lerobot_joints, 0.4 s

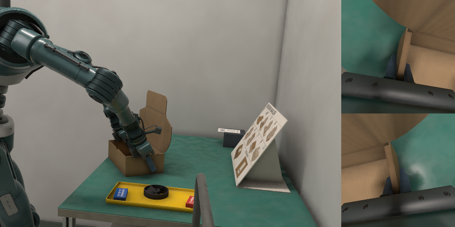R joints 61 42 -102 89 35 -49 77, 519 -227 787, 47 -2 -88, -4 -100 0, 9. L joints 75 3 -125 70 51 -48 94, 528 3 786, 46 -2 -89, -5 -100 0, 9. Torso joints 472. Base. Camera -43 -1393 1251, 47 86 -19, 88 -46 6
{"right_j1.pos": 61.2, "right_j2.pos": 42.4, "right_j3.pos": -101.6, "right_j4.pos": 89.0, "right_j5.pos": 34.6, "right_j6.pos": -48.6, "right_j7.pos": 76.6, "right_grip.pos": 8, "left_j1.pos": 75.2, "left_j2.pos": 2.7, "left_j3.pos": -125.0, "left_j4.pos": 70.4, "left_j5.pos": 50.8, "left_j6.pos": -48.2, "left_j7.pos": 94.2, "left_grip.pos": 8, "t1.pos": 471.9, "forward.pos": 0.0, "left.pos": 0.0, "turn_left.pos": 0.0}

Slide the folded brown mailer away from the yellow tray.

{"right_j1.pos": 61.3, "right_j2.pos": 39.5, "right_j3.pos": -100.2, "right_j4.pos": 85.0, "right_j5.pos": 36.2, "right_j6.pos": -50.0, "right_j7.pos": 77.6, "right_grip.pos": 4, "left_j1.pos": 74.5, "left_j2.pos": 2.0, "left_j3.pos": -124.4, "left_j4.pos": 63.0, "left_j5.pos": 54.7, "left_j6.pos": -43.0, "left_j7.pos": 84.3, "left_grip.pos": 0, "t1.pos": 471.9, "forward.pos": -0.1, "left.pos": 0.0, "turn_left.pos": 0.0}
